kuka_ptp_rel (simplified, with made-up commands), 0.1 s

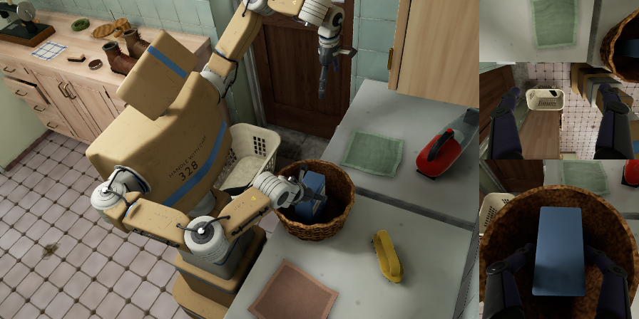R joints 88 4 -84 76 -58 5 165, 425 93 140, 3 61 -79, 100 -5 0, 77, tips 0 -48 146, 0 46 146. L joints -25 147 29 85 -84 49 -154, 376 425 323, 0 0 -100, 0 -100 0, 126, tips 0 75 146, 0 -74 147. Torso joints 521. Camera 727 -561 1139, -43 52 -74, 87 46 -18

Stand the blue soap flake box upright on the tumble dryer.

R: GRIP(68.6)
R: SET_thumb({thumb_x 0.0, thumb_y 2.5, thumb_z 0.0})
R: SET_index({index_x 0.0, index_y -2.7, index_z 0.0})
